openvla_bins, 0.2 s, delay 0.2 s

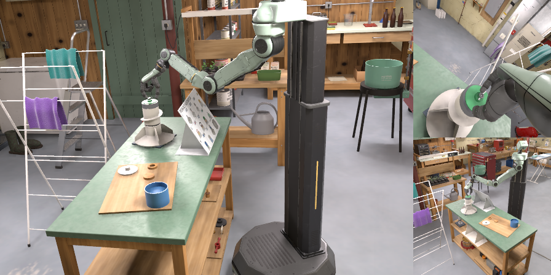R -325 -242 2408, 7 92 39, -99 2 13, 25, tips 19 24 149, 21 84 150, 8 52 89, -13 49 80. Base. Camera 982, -7 -92 -39

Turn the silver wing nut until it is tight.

125 128 128 128 128 128 27 128 128 128 128 125 128 128 128 128 128 128 128 128 128 128
